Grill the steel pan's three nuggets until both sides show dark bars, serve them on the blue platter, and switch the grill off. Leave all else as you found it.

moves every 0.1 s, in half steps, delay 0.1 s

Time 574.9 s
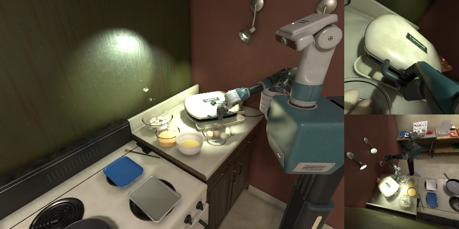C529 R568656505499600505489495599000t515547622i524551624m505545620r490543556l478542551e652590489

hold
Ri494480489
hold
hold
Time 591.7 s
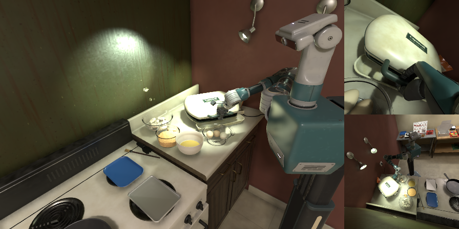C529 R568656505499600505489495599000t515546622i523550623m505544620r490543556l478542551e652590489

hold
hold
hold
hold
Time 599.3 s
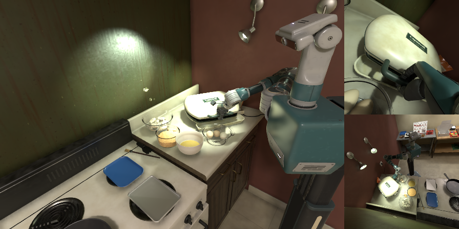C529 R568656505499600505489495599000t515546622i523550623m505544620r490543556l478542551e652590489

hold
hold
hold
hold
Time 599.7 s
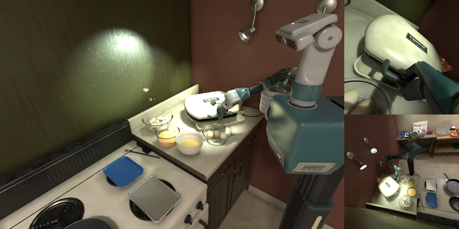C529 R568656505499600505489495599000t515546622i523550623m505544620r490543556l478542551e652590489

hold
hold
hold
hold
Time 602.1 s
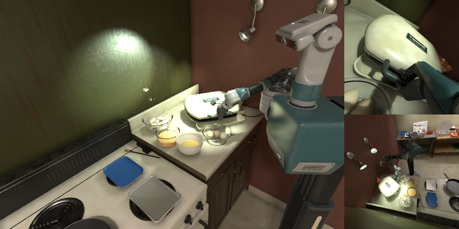C529 R568656505499600505489495599000t515546622i523550623m505544620r490543556l478542551e652590489

hold
hold
hold
hold
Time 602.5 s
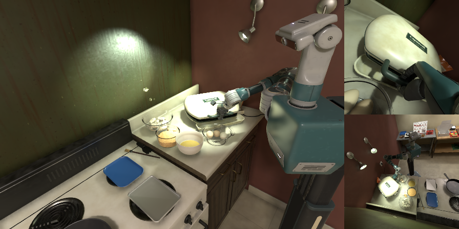C529 R568656505499600505489495599000t515546622i523550623m505544620r490543556l478542551e652590489

hold
hold
hold
hold
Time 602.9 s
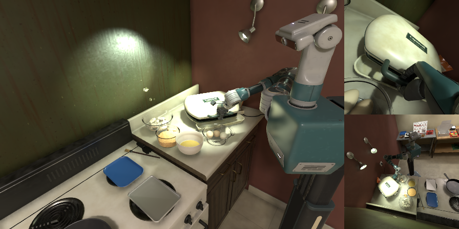C529 R568656505499600505489495599000t515546622i523550623m505544620r490543556l478542551e652590489

hold
hold
hold
hold
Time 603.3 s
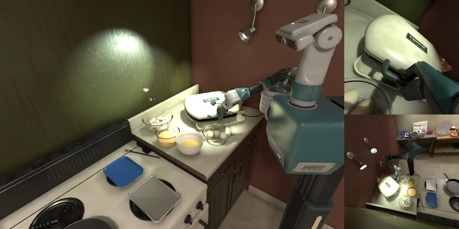C529 R568656505499600505489495599000t515546622i523550623m505544620r490543556l478542551e652590489

hold
hold
hold
hold
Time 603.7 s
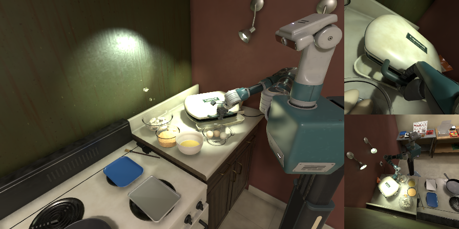C529 R568656505499600505489495599000t515546622i523550623m505544620r490543556l478542551e652590489

hold
hold
hold
hold
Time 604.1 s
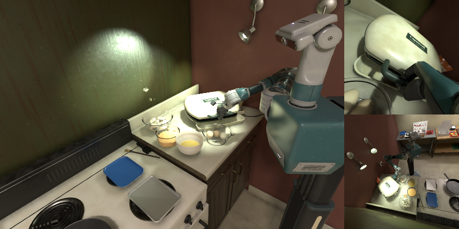C529 R568656505499600505489495599000t515546622i523550623m505544620r490543556l478542551e652590489

hold
hold
hold
hold
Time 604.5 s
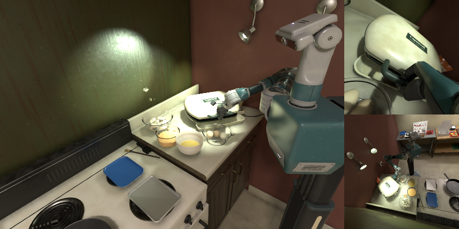C529 R568656505499600505489495599000t515546622i523550623m505544620r490543556l478542551e652590489

hold
hold
hold
hold
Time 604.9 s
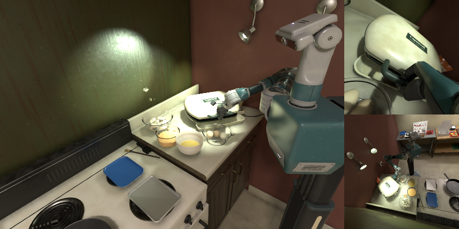C529 R568656505499600505489495599000t515546622i523550623m505544620r490543556l478542551e652590489

hold
hold
hold
hold
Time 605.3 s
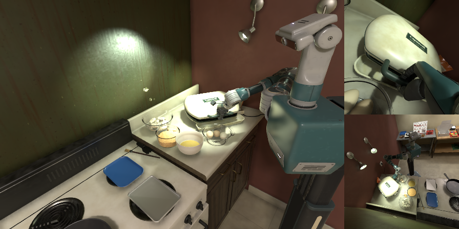C529 R568656505499600505489495599000t515546622i523550623m505544620r490543556l478542551e652590489

hold
hold
hold
hold
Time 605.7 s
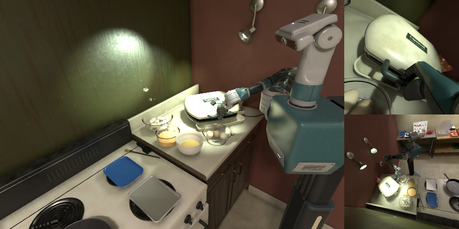C529 R568656505499600505489495599000t515546622i523550623m505544620r490543556l478542551e652590489

hold
hold
hold
hold
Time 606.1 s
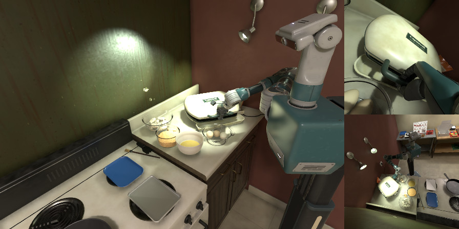C529 R568656505499600505489495599000t515546622i523550623m505544620r490543556l478542551e652590489

hold
hold
hold
hold
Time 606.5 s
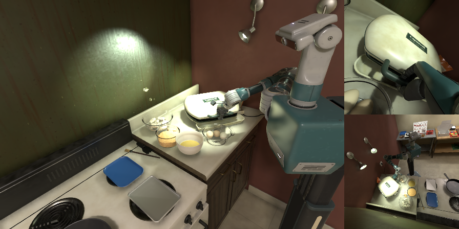C529 R568656505499600505489495599000t515546622i523550623m505544620r490543556l478542551e652590489

hold
hold
hold
hold
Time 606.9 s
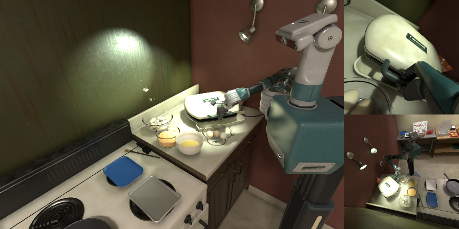C529 R568656505499600505489495599000t515546622i523550623m505544620r490543556l478542551e652590489

hold
hold
hold
hold
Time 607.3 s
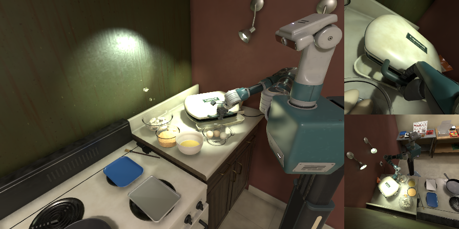C529 R568656505499600505489495599000t515546622i523550623m505544620r490543556l478542551e652590489

hold
hold
hold
hold
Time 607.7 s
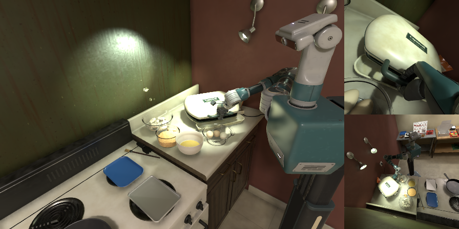C529 R568656505499600505489495599000t515546622i523550623m505544620r490543556l478542551e652590489

hold
hold
hold
hold
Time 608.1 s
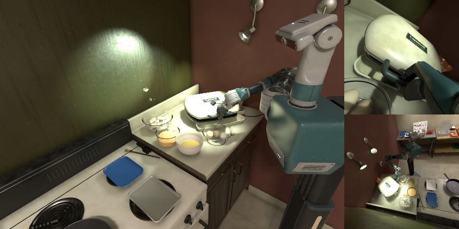C529 R568656505499600505489495599000t515546622i523550623m505544620r490543556l478542551e652590489

hold
hold
hold
hold
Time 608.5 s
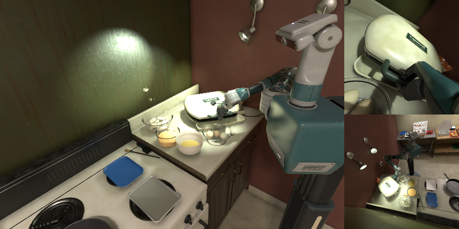C529 R568656505499600505489495599000t515546622i523550623m505544620r490543556l478542551e652590489

hold
hold
hold
hold
